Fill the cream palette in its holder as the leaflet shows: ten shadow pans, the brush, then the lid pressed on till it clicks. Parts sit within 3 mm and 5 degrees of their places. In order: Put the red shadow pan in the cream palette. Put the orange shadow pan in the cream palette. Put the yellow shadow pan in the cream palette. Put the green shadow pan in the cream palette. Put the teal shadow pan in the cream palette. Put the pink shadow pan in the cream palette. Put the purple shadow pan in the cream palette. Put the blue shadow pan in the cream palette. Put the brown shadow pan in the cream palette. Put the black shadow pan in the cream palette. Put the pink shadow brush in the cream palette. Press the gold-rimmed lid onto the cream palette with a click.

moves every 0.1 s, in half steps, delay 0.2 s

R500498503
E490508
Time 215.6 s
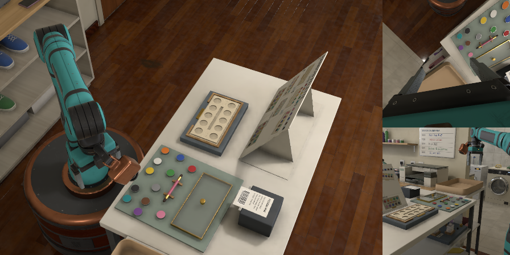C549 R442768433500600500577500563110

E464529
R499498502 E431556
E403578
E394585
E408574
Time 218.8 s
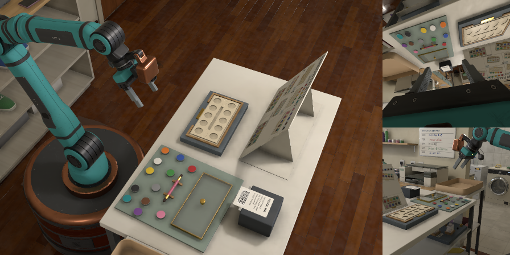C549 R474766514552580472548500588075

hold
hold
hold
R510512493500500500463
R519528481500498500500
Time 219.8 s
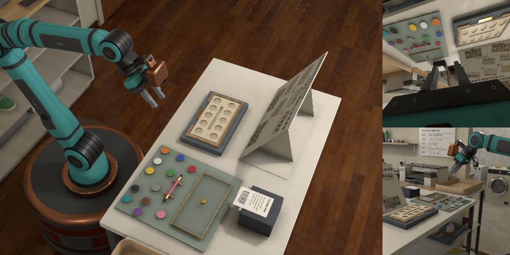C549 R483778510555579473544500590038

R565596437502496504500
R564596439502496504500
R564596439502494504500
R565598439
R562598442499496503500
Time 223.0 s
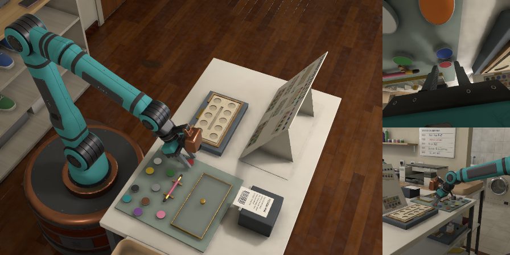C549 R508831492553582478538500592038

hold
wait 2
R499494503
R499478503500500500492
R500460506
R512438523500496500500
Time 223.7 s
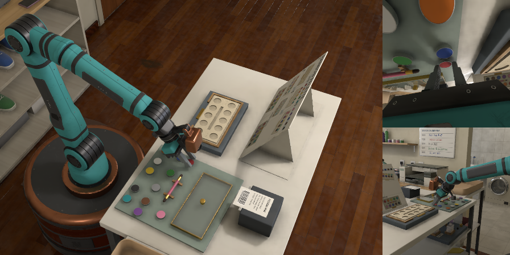C549 R508830492553582478538500592028

R525430546501494502500
R544440575502490504500
R558462598502488506500
R566484612502484506500
R570494617502484506500
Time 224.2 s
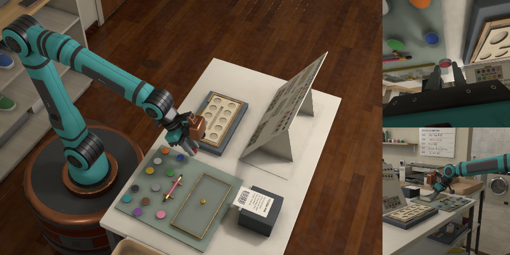C549 R515818502552583481534501594028

R569500618502484506500
R568498619504484505500
R569500618504482507500
R568498619504482507500
R568500618504484507500
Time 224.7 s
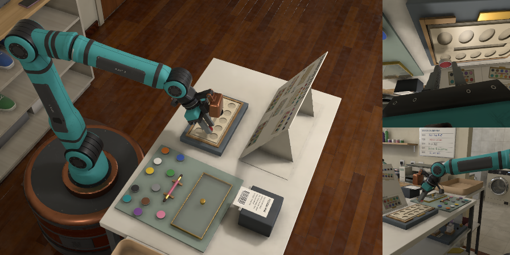C549 R530817528550586487523501597028

R569500617503484505500
R565504612503484506500
R561508602503486504500
R545516579503490504500
R530522553502492502500
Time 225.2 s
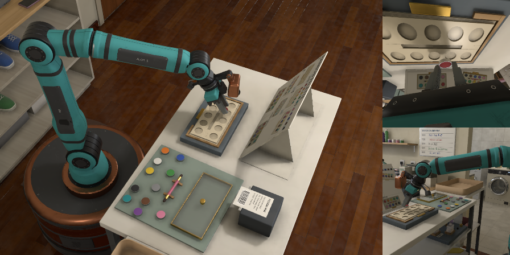C549 R545818552546589494511501599028

R513516527
hold
hold
hold
hold
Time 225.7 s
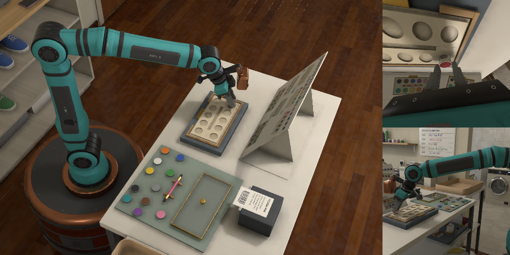C549 R549821559545589496508500600028

R498504498
R498508498
R500512498
R498510498
R498508500500500494500
R496504500499500488500
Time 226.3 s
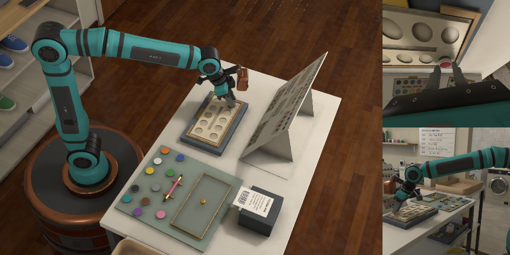C549 R549823559546589497508500600028

R496502500499500482500
R496500500498500480500
hold
R498498500499500492500
hold
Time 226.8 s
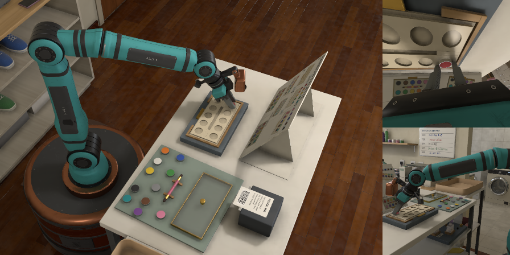C549 R549825559554584496508500600028

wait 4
R496496500
hold
hold
R496496500500500500510
hold
hold
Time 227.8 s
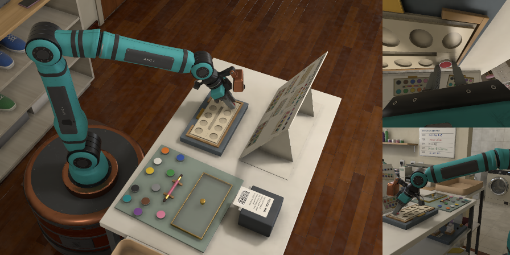C549 R549825558556583496508500600030

hold
R496488498
R494470496
R477458482500504500500
R447458460500508500500
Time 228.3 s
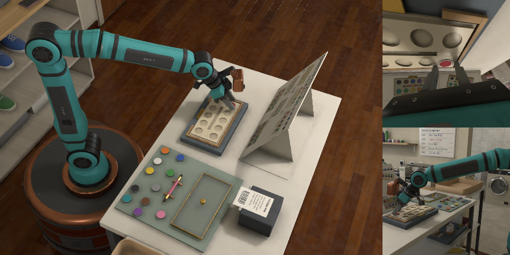C549 R549823558555583496508500600038

R419468436500512500500
R400480421500512498500
R392492414500514500500
R389498412500514500500
R390498412498514500500
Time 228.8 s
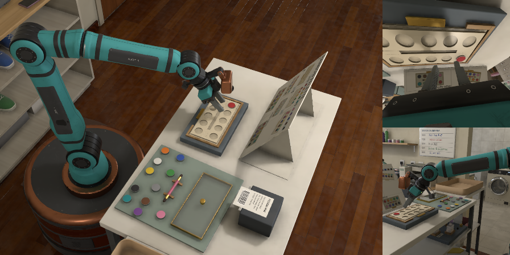C549 R533817545556583492515500599038

R391498413498514500500
R391498413498514500500
R391500413498514500500
R391500411498514500500
R391500412499516502500
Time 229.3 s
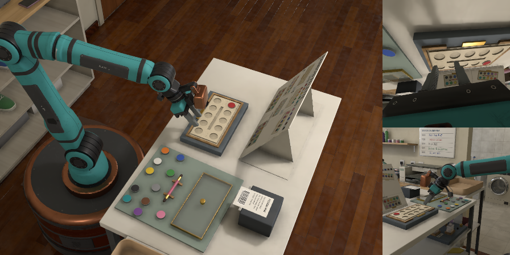C549 R507817524555582486526500597038

R393506415501516502500
R401520421500514500500
R420534438498510501500
R449542458
R475538479499504503500
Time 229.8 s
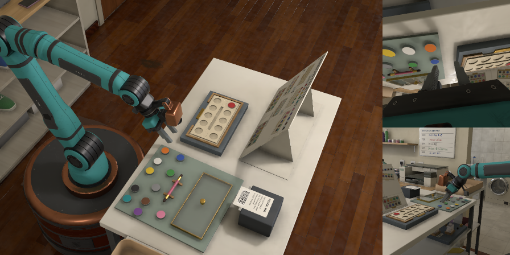C549 R486821507553582481535499594038

hold
hold
hold
hold
hold
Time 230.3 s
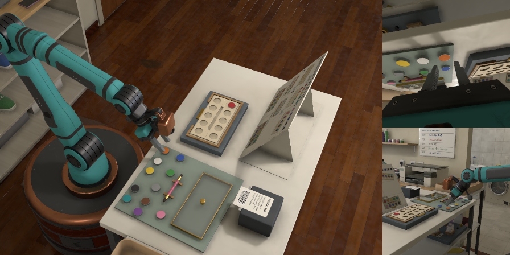C549 R484825505552583480536500593038

hold
R501500502
R503500501
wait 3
R502512499
R505526496
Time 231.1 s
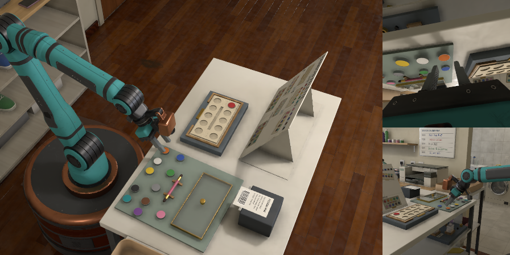C549 R484825505552583480536500593038

R505532496
R503526497
R500514500
hold
hold
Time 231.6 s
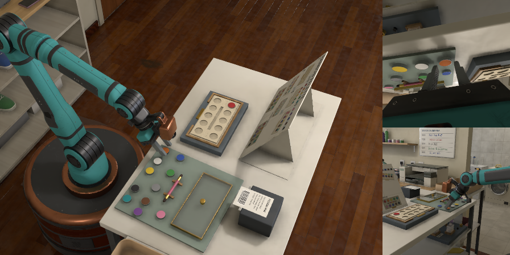C549 R485831505552583480536500593038

hold
R498498501500500500485
hold
hold
hold
R501490502
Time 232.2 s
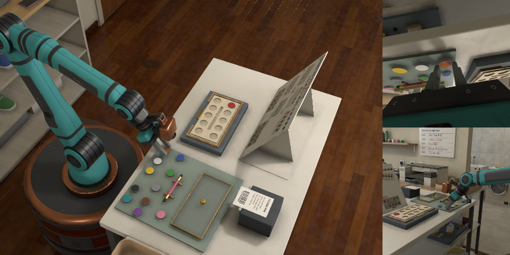C549 R485831505552583480536500593029

R501474502500500500492
R510452509498498501500
R523432521498496501500
R549432537499490503500
R572450556502486506500
R593472568502482506500
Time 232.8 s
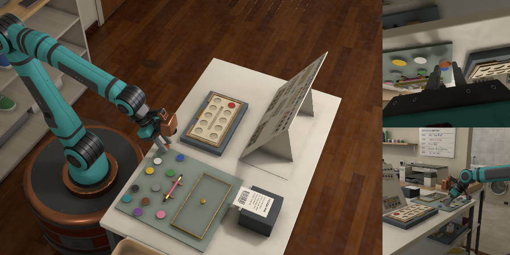C549 R488822507552583480535501594028

R602488577502480506500
R604496579502478506500
R603500581504478505500
R602500580503478505500
R602498579503478505500
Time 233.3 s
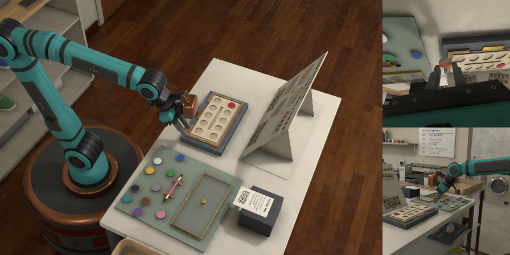C549 R510817523550586488520502598028

R601498580503480506500
R602500579503480506500
R599502578503480506500
R592506571502480506500
R575512558502484504500
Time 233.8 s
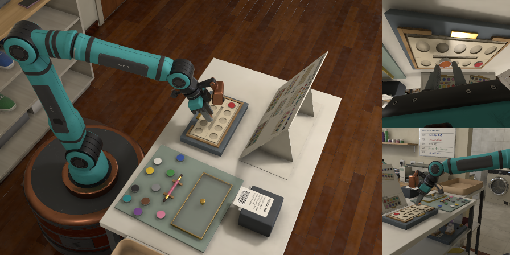C549 R530817538547588496507501600028

R553518543502488502500
R530518526
hold
hold
R498498500500500500500
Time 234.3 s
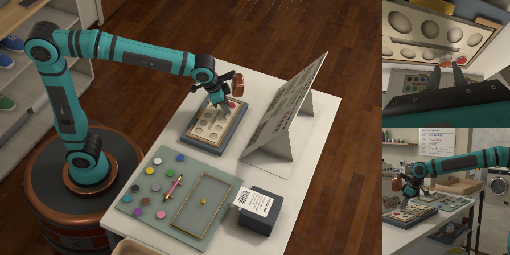C549 R544821549544590501497500600028

hold
hold
R498502500
R500508500
R500512500
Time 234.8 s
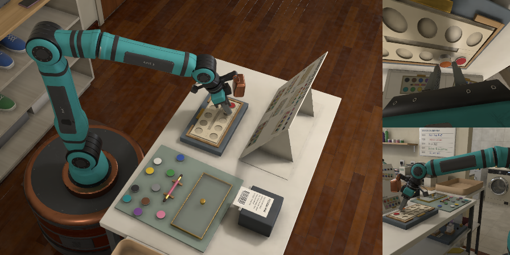C549 R544821549544590501497500600028

R500512500
R498508500500500494500
R498504500500500488500
R496502500501500482500
R496500500501500480500
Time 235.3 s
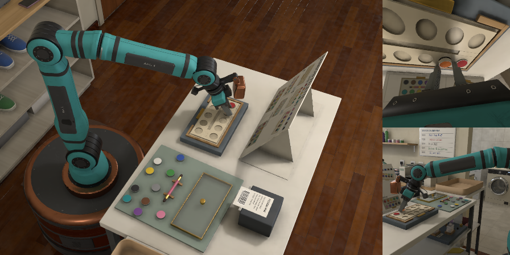C549 R545824549546589501497500600028

R496498500501500484500
hold
hold
hold
hold
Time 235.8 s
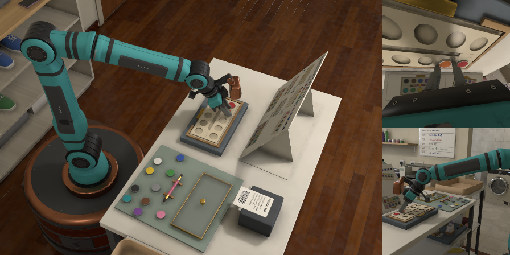C549 R545825549555584502497500600028

hold
R496496500
hold
hold
R496496500500500500510
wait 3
R496488500
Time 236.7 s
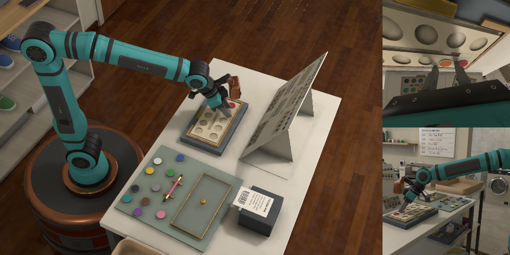C549 R544824549555584502497500600038

R492470498
R475458481500504500500
R445456454500512500500
R418468428500520498500
R401482413500524498500
R396492407498524500500
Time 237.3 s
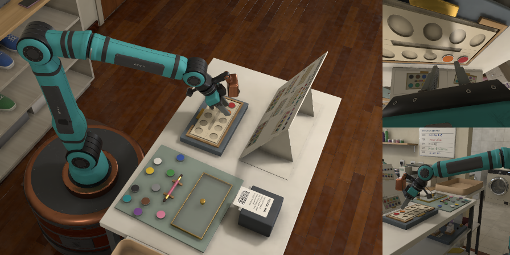C549 R537818542555584499503500600038

R394498404498526500500
R392500404498526500500
R390500404500526500500
R392498403498526500500
R392498405498526500500
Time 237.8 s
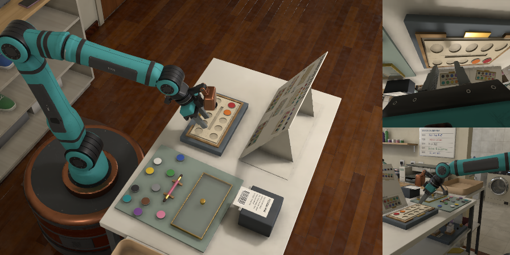C549 R514817521554583489521499598038

R393498405498526500500
R392500405498526501500
R391500404498526501500
R391500405498526501500
R396506407498526501500
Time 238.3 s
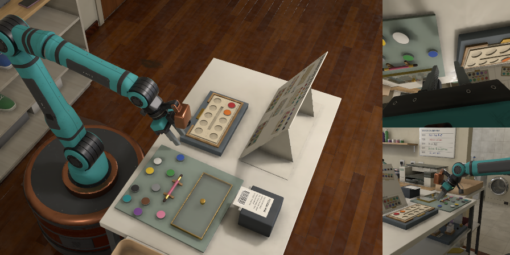C549 R493817502552583480537499593038

R402520413498524501500
R421536430498520501500
R449544455
R475540478
R490524492
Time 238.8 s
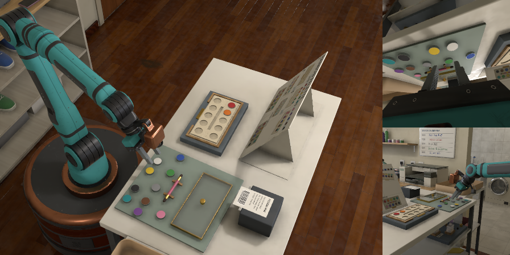C549 R472822484548583471553499585038

R496508498498502501500
hold
hold
hold
hold
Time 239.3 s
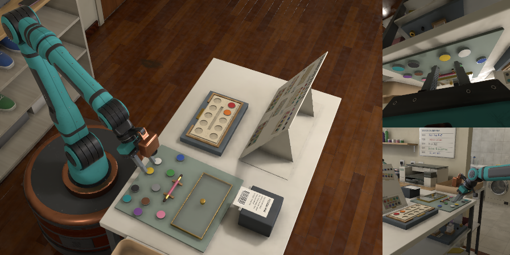C549 R471825482547583470554500584038

hold
R501500502
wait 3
R505514497
R508526495
R508532495
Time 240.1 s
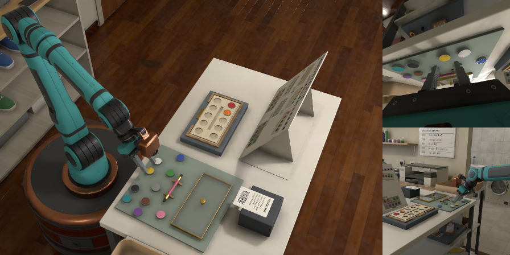C549 R471825482547583470554500584038

R503524498
hold
R498504501
hold
hold
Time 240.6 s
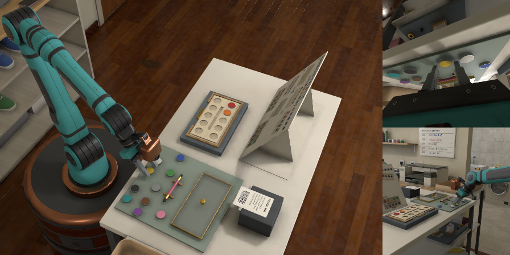C549 R472831482547583470554500584038

R498498501500500500485
hold
hold
hold
R498488501
R498472501500500500492
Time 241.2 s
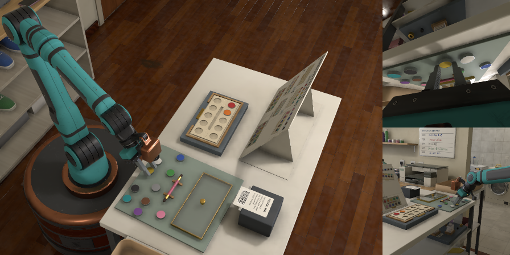C549 R472831482547583470554500584029

R508450509500498500500
R527432523501494502500
R551432543502486503500
R575450564502480503500
R591472578503476505500
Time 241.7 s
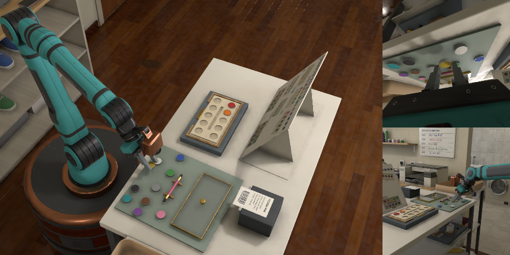C549 R478820486547584472550501587028

R599488587503474505500
R601496588503472505500
R601500590502472504500
R601500588502472504500
R602500588504474505500
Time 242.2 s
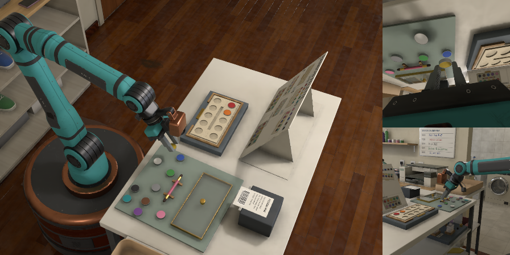C549 R497817502548586481534502594028

R602500589504474505500
R602500590504472505500
R601500589503472505500
R601500588503472506500
R598502586503474504500
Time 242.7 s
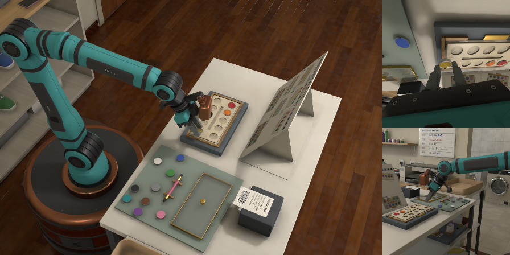C549 R521817523546588492513502599028

R592506582502476504500
R575512569504480504500
R554520548504484502500
R532518528
R512512512
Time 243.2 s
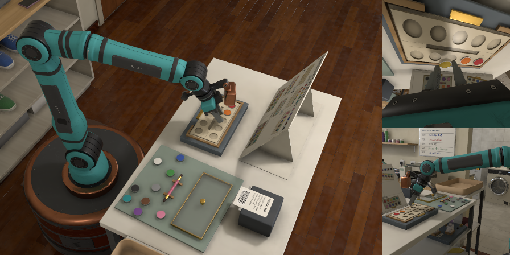C549 R539820538544590501497500600028

R502502506500498500500
R498500502
hold
hold
hold
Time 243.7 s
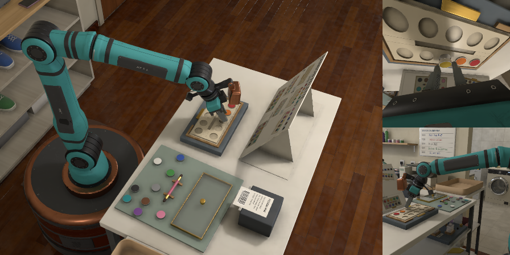C549 R540821539544590502496500600028

hold
R496496500
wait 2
R498504500
R500510500
R500512502
R498510502500500498500
R498506502500500494500
R498504500500500488500
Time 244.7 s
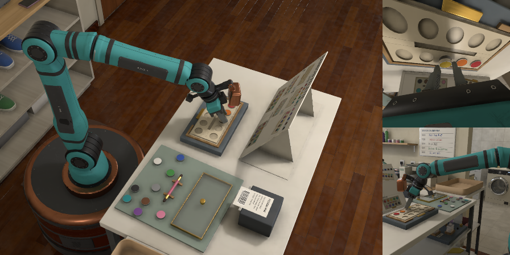C549 R540823539544590502496500600028

R498502500501500482500
R496502500501500480500
R494498500501500484500
hold
hold
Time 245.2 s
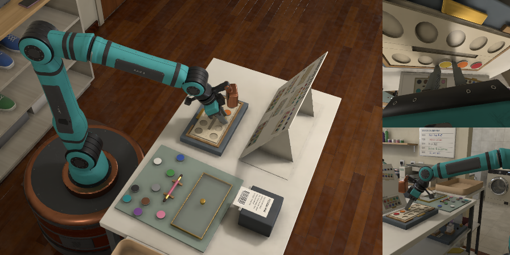C549 R540825539553585502496500600028

hold
R498498500500500500510
hold
hold
hold
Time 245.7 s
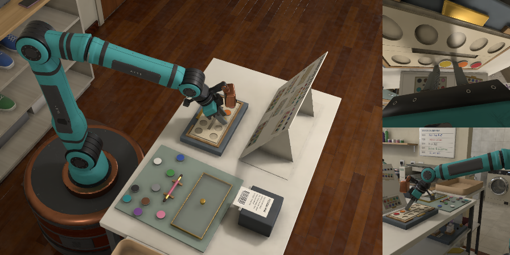C549 R540825539555584502496500600038

R498494500
R496480500
R490464494500502500500
R471456471500510500500
R448460442500516500500
R428474418500522500500
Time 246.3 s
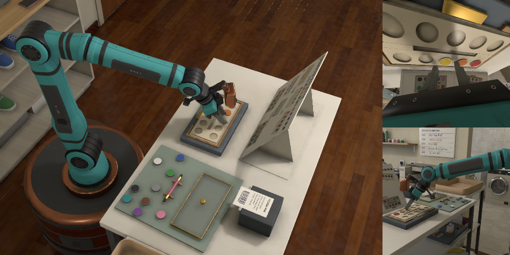C549 R539821538555584502497500600038

R417486406498526498500
R414494403498528498500
R412498402498528498500
R412500402500528500500
R413500401498528500500
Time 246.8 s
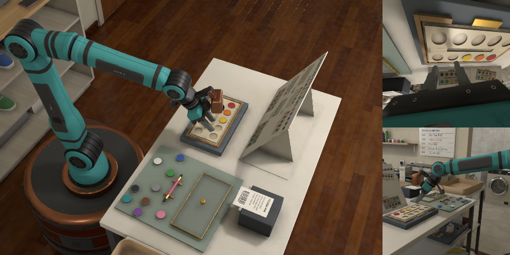C549 R522817518555583491516500599038

R412500399498528500500
R413498400498528500500
R411500401498528501500
R413504403498528501500
R420516409498526501500
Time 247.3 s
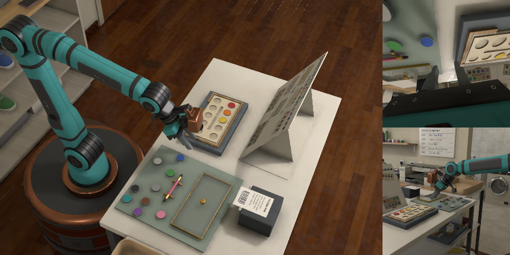C549 R503817496552583481536499593038

R431530421498524501500
R452540445498518501500
R471540470
R487528489
hold
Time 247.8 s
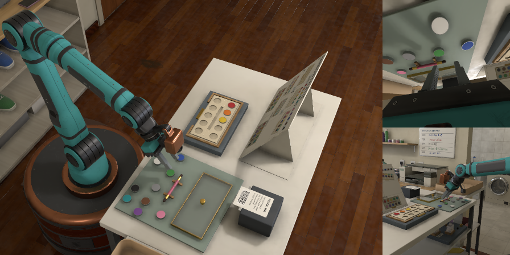C549 R490823481549583473550500587038

hold
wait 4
R501498502
hold
hold
hold
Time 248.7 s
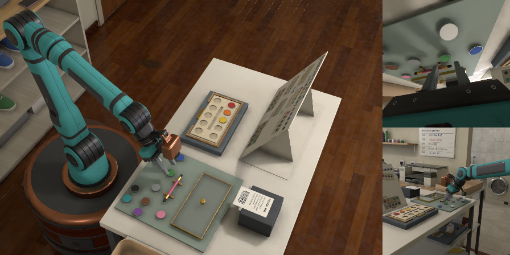C549 R489825480548583472550500587038

R503512498
R507526496
R507532496
R504524500
R501512502
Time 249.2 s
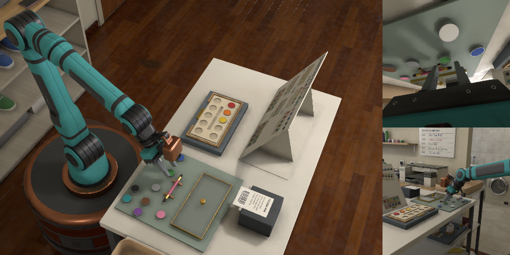C549 R491830479548583472550500587038

hold
hold
hold
R498498501500500500485
hold
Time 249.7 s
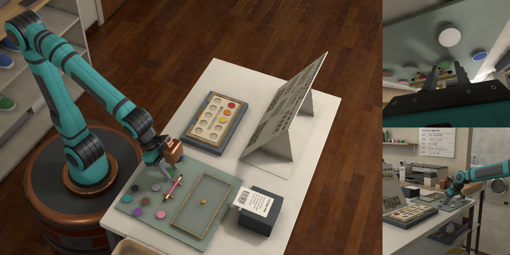C549 R491831480548583472550500587038

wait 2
R498494501500500500492
R498478501
R500460504
R514438520500494500500
R532428539501488502500
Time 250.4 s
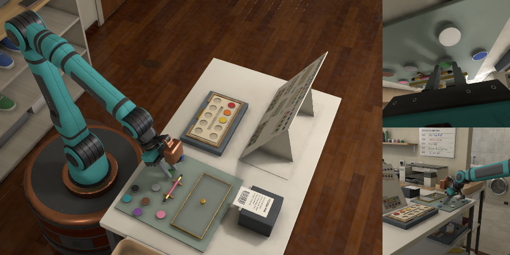C549 R491828480548583472550500587028

R555440565500478504500
R572462584502472508500
R584484597504468507500
R589492601503466507500
R590498604505466507500
